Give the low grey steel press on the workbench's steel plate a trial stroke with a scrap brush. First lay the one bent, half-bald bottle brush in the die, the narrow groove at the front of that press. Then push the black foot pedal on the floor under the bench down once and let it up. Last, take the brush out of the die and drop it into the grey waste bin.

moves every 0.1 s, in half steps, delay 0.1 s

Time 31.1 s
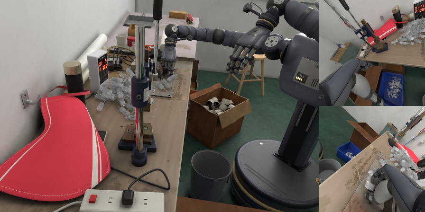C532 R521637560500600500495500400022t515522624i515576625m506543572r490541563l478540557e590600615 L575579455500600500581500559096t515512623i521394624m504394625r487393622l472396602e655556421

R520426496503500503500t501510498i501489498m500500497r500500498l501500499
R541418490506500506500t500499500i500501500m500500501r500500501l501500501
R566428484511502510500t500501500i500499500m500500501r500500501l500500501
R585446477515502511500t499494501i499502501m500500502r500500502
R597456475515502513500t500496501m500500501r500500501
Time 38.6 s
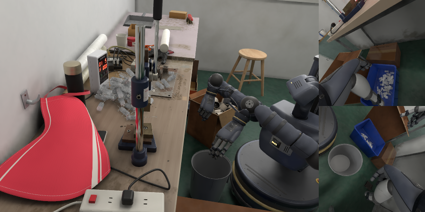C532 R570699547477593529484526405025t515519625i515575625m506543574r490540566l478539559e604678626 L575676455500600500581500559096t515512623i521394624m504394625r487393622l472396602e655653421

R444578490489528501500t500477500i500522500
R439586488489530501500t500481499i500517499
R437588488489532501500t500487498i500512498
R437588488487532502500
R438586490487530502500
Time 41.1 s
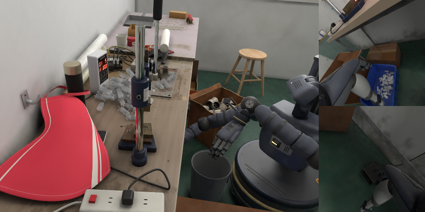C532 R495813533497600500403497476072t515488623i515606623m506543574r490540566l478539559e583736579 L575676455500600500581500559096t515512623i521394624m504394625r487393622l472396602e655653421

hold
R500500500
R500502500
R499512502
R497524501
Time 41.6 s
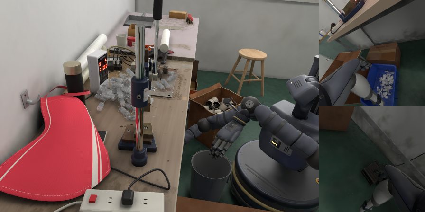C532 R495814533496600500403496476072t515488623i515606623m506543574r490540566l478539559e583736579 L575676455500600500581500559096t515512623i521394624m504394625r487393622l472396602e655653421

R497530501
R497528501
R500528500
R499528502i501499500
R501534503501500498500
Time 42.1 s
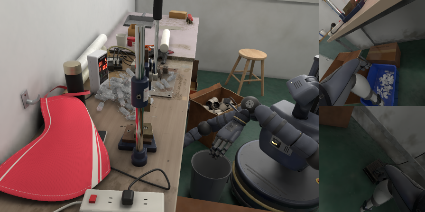C532 R494820533496600499403495476072t515488623i514606624m506543574r490540566l478539559e584739573 L575675455500600500581500559096t515512623i521394624m504394625r487393622l472396602e655653421

R501536503
R505530504i501501500
hold
R511526506
Ri501496502
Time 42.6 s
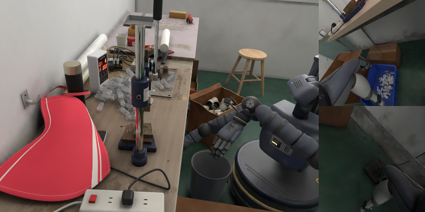C532 R493823533492600498403491476074t515488623i515609622m506543574r490540566l478539559e584740570 L575675455500600500581500559096t515512623i521394624m504394625r487393622l472396602e655653421

Ri501495502
Ri502495502
R511520506t500504501i501493503
R511502504t500512501i500486503e493488508
R511480504i500486503
R511466504t500513500i500488502
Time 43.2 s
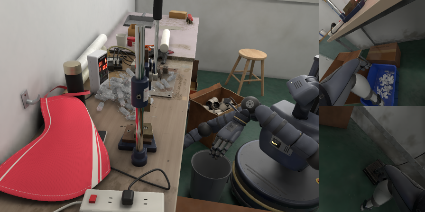C532 R493821533492600498403492476063t515496624i514605624m506543574r490540566l478539559e584739572 L575676455500600500581500559096t515512623i521394624m504394625r487393622l472396602e655653421

R512458502502502492500t500512500i501489500
R513434494499506502500t500513500
R519418487499508510500t500514500i500492499
R531410483498512518500t500513500i500488500
R538404479497516522500t500510500i500487500
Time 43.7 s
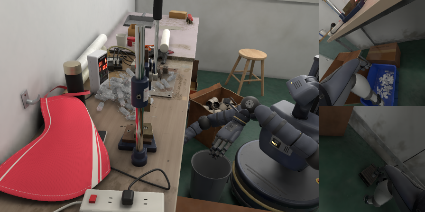C532 R498801531486599499402486483032t515517624i515584625m506543574r490540566l478539559e586734588 L575676455500600500581500559096t515512623i521394624m504394625r487393622l472396602e655653421

R544402481498514520500t500501500i500488500
R548402488499508516500t500501500i500495500e508470547
R551406498500500506500t500501500i500495500
R555408505501494498500t500503500
R561412514502488492500i500496500
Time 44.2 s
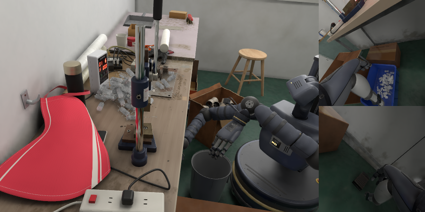C532 R509777528475597499404475488022t515521624i515573625m506543574r490540566l478539559e588728599 L575676455500600500581500559096t515512623i521394624m504394625r487393622l472396602e655653421

R563416519504484487500i500498500
R563414521503482484500t500504499i500496499
R563414521503482484500t500501500i499500500
R563414521503482484500i500501500
R563414521503482484500t500498501
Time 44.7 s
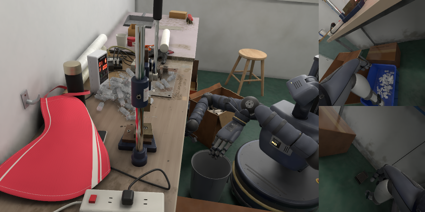C532 R527753533486599499405486474018t515524624i515570625m506543574r490540566l478539559e591707613 L575676455500600500581500559096t515512623i521394624m504394625r487393622l472396602e655653421

R563414521503482484500t500499500
R563414521503482484500
R563414521503482484500
R563414521503482484500e546424521
R561412520503482484500
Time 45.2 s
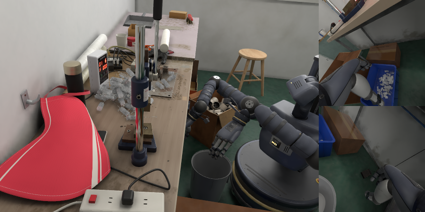C532 R545730539499600501409499458019t515523624i515571625m506543574r490540566l478539559e600680623 L575676455500600500581500559096t515512623i521394624m504394625r487393622l472396602e655653421

R561412520503482484500
R563412521503482484500
R563412521501482484500
R561412520501482484500
R561412518503482484500
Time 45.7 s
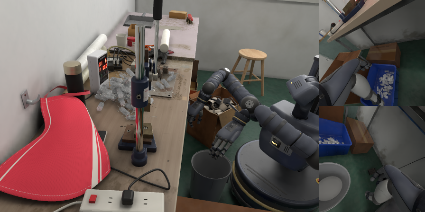C532 R565704546513599505419514443019t515523624i515571625m506543574r490540566l478539559e614666628 L575676455500600500581500559096t515512623i521394624m504394625r487393622l472396602e655653421

R563412519503482484500
R563414521503482484500
R561414520503484484500
R558418517501484485500
R546434513500486487500
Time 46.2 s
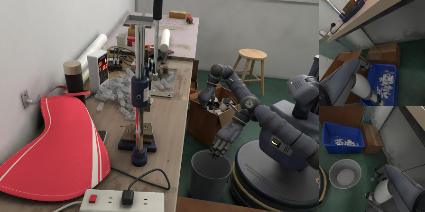C532 R580683551524596511430525433019t515523624i515571625m506543574r490540566l478539559e617663628 L575676455500600500581500559096t515512623i521394624m504394625r487393622l472396602e655653421

R533454509501490492500
R518476504499494496500
R504492501
hold
R500498500501500498500
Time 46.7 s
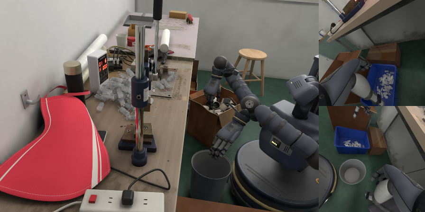C532 R586675553528595513435528429019t515523624i515571625m506543574r490540566l478539559e619659628 L575676455500600500581500559096t515512623i521394624m504394625r487393622l472396602e655653421

hold
hold
hold
R500494500 L500494500
R500484500e502482501 L500484500e500482500
R500472500e502470501 L502472501e501470498
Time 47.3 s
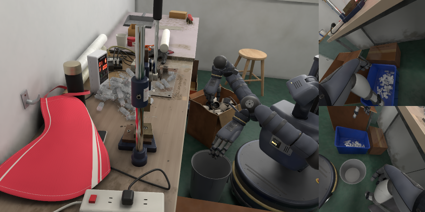C532 R586673553529595513436529429019t515523624i515571625m506543574r490540566l478539559e619657627 L575674455500600500581500559096t515512623i521394624m504394625r487393622l472396602e655651422

R500462500e500462500 L502462501e501462498
R500454500e501456498 L500456500e499458502
R500448500e503452499 L500448500e501454504
R500454500e501456498 L500452500e501456503
R501460498e500460500 L500460500e500460500
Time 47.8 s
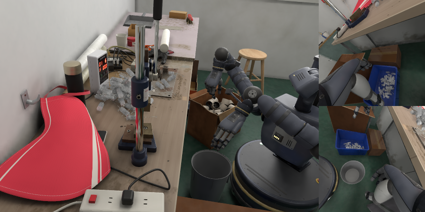C532 R586662553528595513436529429019t515523624i515571625m506543574r490540566l478539559e620647627 L575663455500600500581500559096t515512623i521394624m504394625r487393622l472396602e655642422

R501462498e500462500 L500462500e500462500
R500464500e500464500 L501462498e500462500
R500462500e500462500 L500460500e500462500
R500462500e500462500 L500462500e501462498
R500460500e500460500 L500462500e500462500
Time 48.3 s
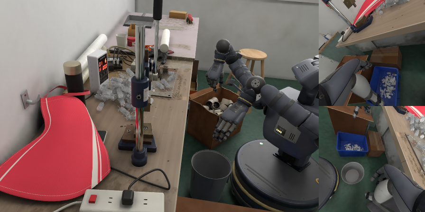C532 R586651552528595513436529429019t515523624i515571625m506543574r490540566l478539559e620636627 L575652455500600500581500559096t515512623i521394624m504394625r487393622l472396602e655631422

R500462500e500462500 L500464500e501462498
R502462501e500462500 L500462500e500460500
R502462501e500462500 L500460500e500462500
R500462500e500462500 L500460500e500462500
R500460500e498460499 L500462500e501462498
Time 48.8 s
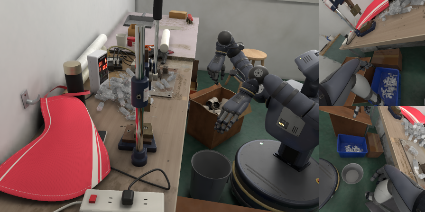C532 R587640553528595513436529429019t515523624i515571625m506543574r490540566l478539559e620625627 L575641455500600500581500559096t515512623i521394624m504394625r487393622l472396602e655620422

R500458500e498460499 L501460498e501460498
R500458500e500460500 L503458499e500460500
R500462500e500460500 L502460501e500460500
R500468500e499466502 L500468500e501462498
R501478498e497476503 L500480500e499472496
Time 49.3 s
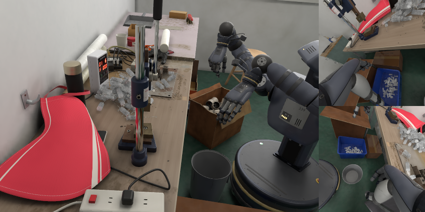C532 R586629553528595513436529429019t515523624i515571625m506543574r490540566l478539559e620614627 L575630455500600500581500559096t515512623i521394624m504394625r487393622l472396602e655609422

Re497488501 L500492500e499486497
R500498500
hold
hold
hold
R480494504499492504500 L500498500
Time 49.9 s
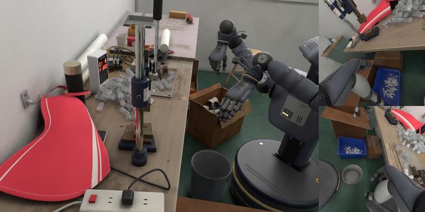C532 R586628552528595513436529429019t515523624i515571625m506543574r490540566l478539559e619611627 L575628455500600500581500559096t515512623i521394624m504394625r487393622l472396602e655605421

R456490507497484510500
R434486508494476511500
R424482509494472513500
R417482511494470517500
R416482512494468517500
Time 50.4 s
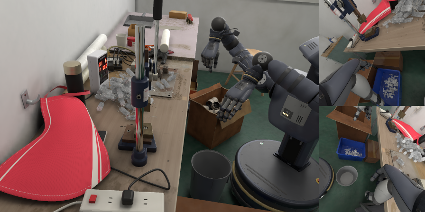C532 R573625554519597514447522418019t515523624i515571625m506543574r490540566l478539559e613613625 L575628455500600500581500559096t515512623i521394624m504394625r487393622l472396602e655605421

R414480512493468516500
R415480510493470516500
R416482512493470516500
R416482512493468516500
R414484512494468517500
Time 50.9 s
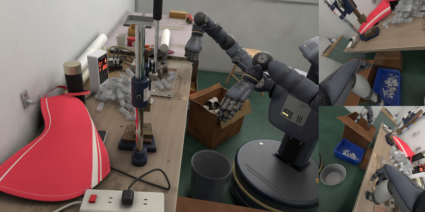C532 R546619558498600509474508404019t515523624i515571625m506543574r490540566l478539559e603608617 L575628455500600500581500559096t515512623i521394624m504394625r487393622l472396602e655605421

R416490512494470517500
R420514512494472517500
R427538512496474513500
R449546509495482509500
R471540505498490506500
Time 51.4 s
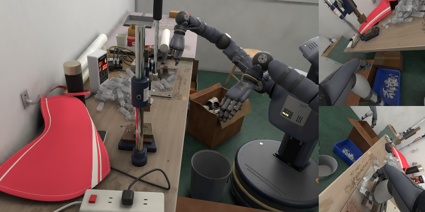C532 R525622561485599502498502400019t515523624i515571625m506543574r490540566l478539559e596606609 L575628455500600500581500559096t515512623i521394624m504394625r487393622l472396602e655605421

R489520503499496504500
hold
hold
R500500500
R500504500
